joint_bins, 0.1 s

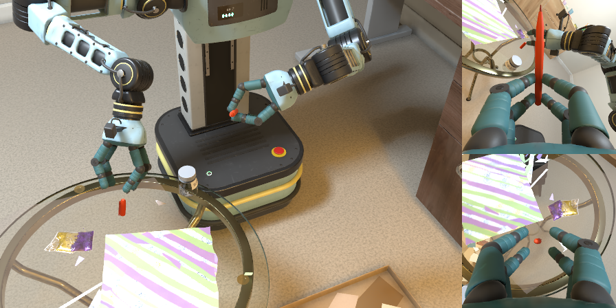R joints -15 102 10 120 60 -69 169, 492 -450 684, 49 -37 -79, -60 -80 0, 31, tips 19 -24 131, 19 24 131, -19 23 131, -19 -24 131. L joints 55 -2 -39 78 -94 75 -84, 467 -179 765, -18 -90 -39, -67 -18 72, 3, tips 19 9 130, 19 -10 131, -19 -11 130, -19 9 130. Torso joints 367. Camera 1339 -566 1550, -66 29 -69, 40 92 0

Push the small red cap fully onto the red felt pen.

128 128 128 128 128 128 128 70 128 128 128 128 128 128 128 128 128 128 128 128 135 127 126 122 128 133 117 0 128 128 128 128 128 128 128 128 128 128 128 128 128
